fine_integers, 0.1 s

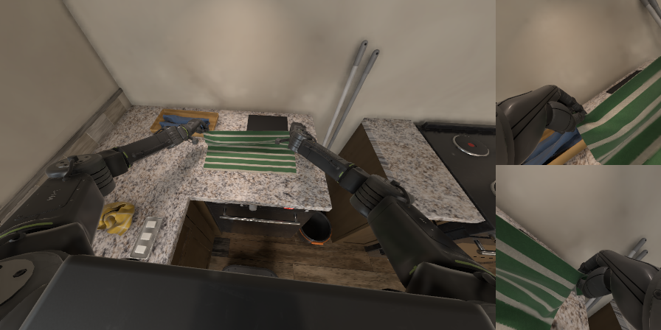R 724 -144 1045, 42 -5 -91, 90 -10 42, 0, tips 9 47 99, 19 41 103, 3 51 106, -10 41 102, -23 43 92. L 700 270 1051, 42 -29 -86, -88 9 -46, 0, tips 14 -45 101, 20 -48 107, 3 -45 105, -10 -39 102, -23 -41 92. Base. Head 6 54. Camera 129 8 1605, 58 6 -81, 10 -100 0
72416,-14355,104471,20738,18614,4103,0,862,4735,9858,1887,4082,10349,326,5090,10630,-1017,4125,10192,-2335,4271,9220,70032,27047,105079,-18802,22146,-7707,0,1431,-4521,10069,1973,-4820,10657,338,-4471,10506,-1036,-3913,10235,-2309,-4075,9178,0,0,0,998,9484

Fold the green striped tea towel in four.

70312,-14811,103907,20604,18473,4365,0,1659,6603,8579,1582,2734,9621,410,3805,10017,-1017,4121,10192,-2320,4355,9220,68047,26617,104505,-18694,22046,-7934,0,1778,-6754,8488,1633,-2531,9591,355,-3563,10070,-1037,-3908,10236,-2301,-4072,9178,11,5,1,997,9484
